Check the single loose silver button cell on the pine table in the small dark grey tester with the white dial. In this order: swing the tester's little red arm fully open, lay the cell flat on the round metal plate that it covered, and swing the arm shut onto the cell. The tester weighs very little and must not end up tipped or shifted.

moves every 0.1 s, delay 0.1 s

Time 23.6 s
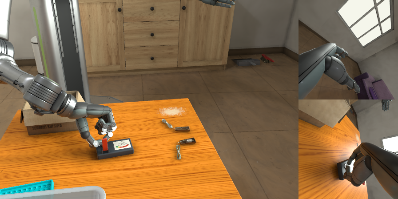C528 R469625416541586471558500581000t521543629i522566630m508552581r488550572l474548565e374567463 L591543594517507402402492483114t518513647i525376648m505376649r485375645l467377622e503537708

hold
hold
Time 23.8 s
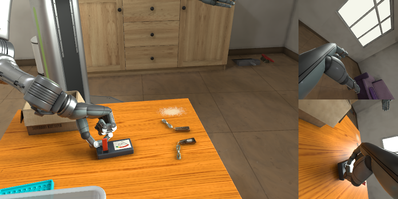C528 R469625416541586471558500581000t521543629i522566630m508552581r488550572l474548565e374567463 L591543594517507402402492483114t518513647i525376648m505376649r485375645l467377622e503537708

R499499500
R499498499
R498499499
hold
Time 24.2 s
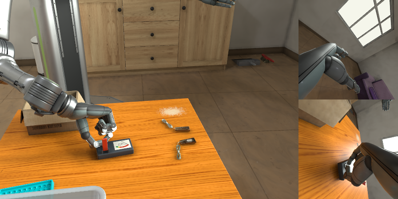C528 R469625416541586471558500581000t521543629i522566630m508552581r488550572l474548565e374567463 L591543594517507402402492483114t518513647i525376648m505376649r485375645l467377622e503537708

R499500500
hold
hold
